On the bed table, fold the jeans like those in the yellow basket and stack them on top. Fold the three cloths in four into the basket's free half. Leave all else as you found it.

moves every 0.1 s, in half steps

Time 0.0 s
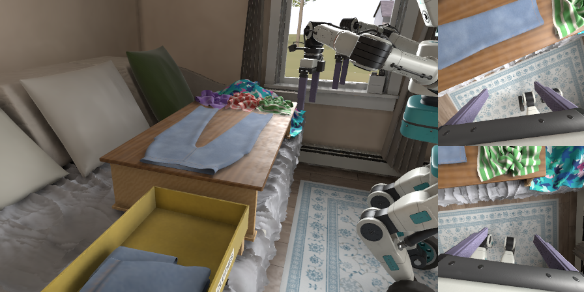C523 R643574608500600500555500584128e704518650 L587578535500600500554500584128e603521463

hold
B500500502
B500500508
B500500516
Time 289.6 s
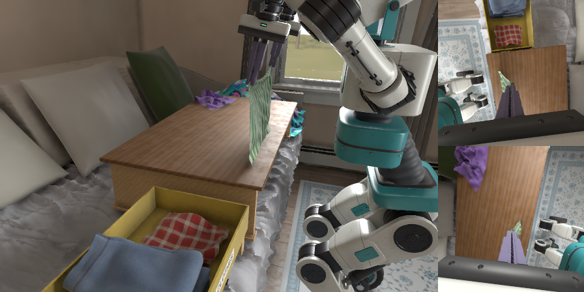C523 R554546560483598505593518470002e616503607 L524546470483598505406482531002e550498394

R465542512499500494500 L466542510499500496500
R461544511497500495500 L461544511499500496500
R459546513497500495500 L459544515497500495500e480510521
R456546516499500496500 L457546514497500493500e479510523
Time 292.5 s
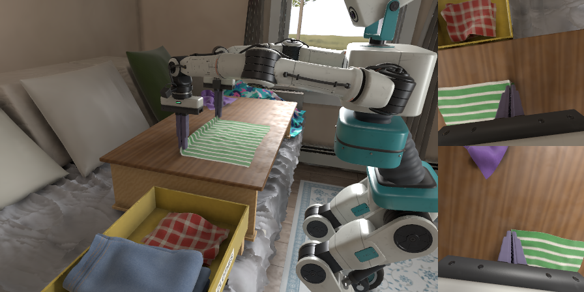C523 R502604577499600500595501469002e578533585 L473604487500600500405500531002e527529435

hold
R500500498500500500524 L500500500500500498525
hold
R500498500500500500513 L500500500500500500535
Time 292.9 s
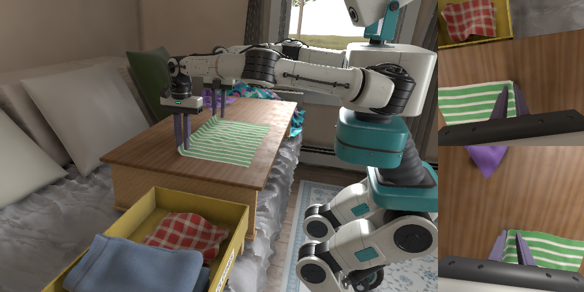C523 R502604576500600500595500469026e577533584 L473604487501600500405501531026e527529435

R500498500500500498500
R500496500 L500496500
R500488500 L500486500
R500474498 L502472500
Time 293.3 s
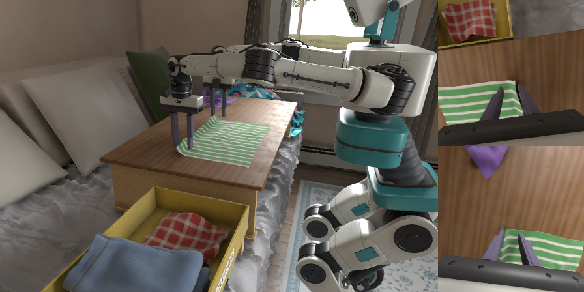C523 R502602576501600500595499469040e577532583 L473602487500600500405500531040e527528435

R502456498 L502456498
R502448498 L502448498
R502464500 L502464498
hold
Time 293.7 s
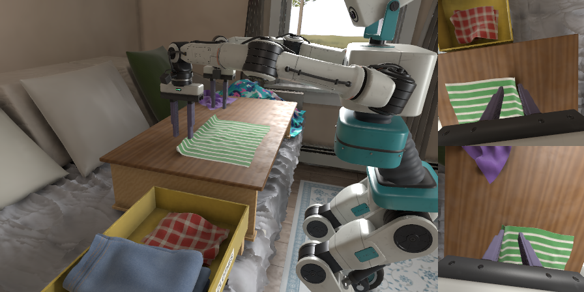C523 R503593576500600500595500469040e577528583 L474593486500600500405500531040e528524435

hold
hold
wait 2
L500498502
hold
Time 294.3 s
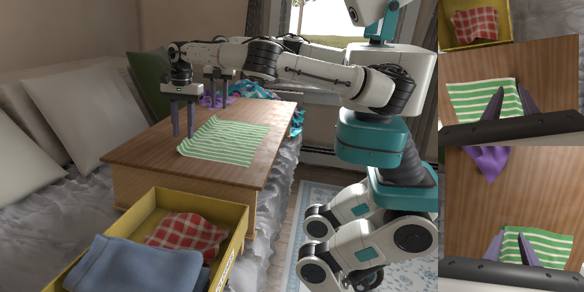C523 R503593576501600500595500469040e577528583 L474593486500600500405500531040e528524435

L500500500
hold
hold
R525500486 L527502495e502486470
R550502473 L555504490e504476444
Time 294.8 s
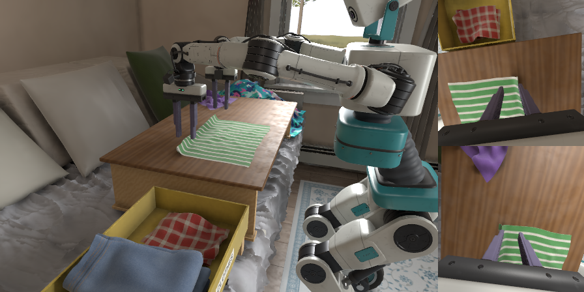C523 R507593574501600500595499469040e579528585 L478593486500600500405500531040e528523432

R558502470 L565502490
R558504470 L565504490
R558504470 L563504489
R554502471 L559502491
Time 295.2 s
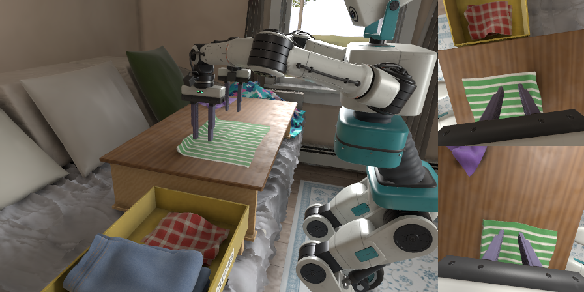C523 R519594567500600501595500469040e588525596 L492594483499600500405499531040e530519420

R532502482 L538502495
hold
R500500500
R502500500500500500500
